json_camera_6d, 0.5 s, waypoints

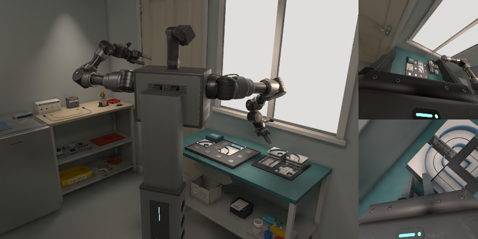R 588 143 1951, 53 77 35, 17 32 -93, 22. L -220 -393 1988, 84 21 49, 52 -15 -84, 110. Base. Camera 1690, 0 -95 -32
{"right": {"position": [0.588, 0.143, 1.951], "rotation": [0.832, -0.554, -0.041, 0.165, 0.317, -0.934], "gripper": 0.022}, "left": {"position": [-0.220, -0.393, 1.988], "rotation": [0.109, -0.966, 0.237, 0.524, -0.147, -0.839], "gripper": 0.110}, "base": [0.000, 0.000, 0.000]}

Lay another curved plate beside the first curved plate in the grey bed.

{"right": {"position": [0.632, 0.163, 1.938], "rotation": [0.838, -0.542, -0.069, 0.127, 0.316, -0.940], "gripper": 0.022}, "left": {"position": [-0.220, -0.393, 1.989], "rotation": [0.108, -0.966, 0.237, 0.524, -0.147, -0.839], "gripper": 0.110}, "base": [0.000, 0.000, 0.000]}
